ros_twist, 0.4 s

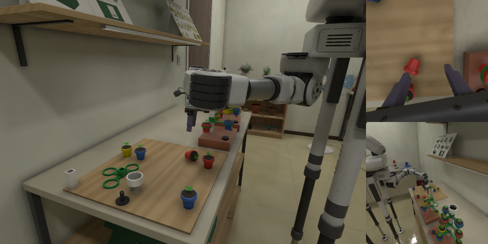R 624 -43 147, 9 1 -100, 13 -99 0, 64. Base. Camera 329 758 434, 37 -88 -30, -92 -39 1

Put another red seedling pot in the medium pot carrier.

twist: {linear: {x: -0.029, y: 0.048, z: -0.035}, angular: {x: -0.01, y: -0.10, z: -0.65}}
gripper: {position: 0.064}
cmd_vel: {linear: {x: 0.000, y: 0.000}, angular: {z: 0.000}}
